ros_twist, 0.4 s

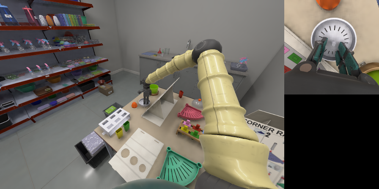R 818 -353 33, 0 0 -100, 91 -42 0, 36. Base. Camera 132 -34 657, 76 -30 -58, -37 -93 0

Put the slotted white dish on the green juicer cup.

twist: {linear: {x: 0.001, y: 0.000, z: 0.000}, angular: {x: 0.00, y: -0.01, z: 0.00}}
gripper: {position: 0.008}
cmd_vel: {linear: {x: 0.000, y: 0.000}, angular: {z: 0.000}}
